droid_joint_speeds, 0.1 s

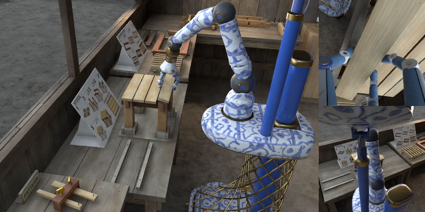R joints 1 17 -25 120 19 38 -38, 450 -150 1005, 17 0 -99, 99 -1 17, 54, tips 0 -51 147, 23 17 144, -20 17 144. Torso joints 579. Base. Camera 253 1371 1816, 12 -84 -53, -99 -16 3

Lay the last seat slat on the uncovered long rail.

[0.03, 0.03, 0.02, 0.03, 0.04, -0.06, -0.05, 0.73, 0.000, 0.000, 0.000, 0.000, 0.000, 0.000, 0.000, 0.000, 0.000, 0.000, 0.000, 0.000, 0.00]
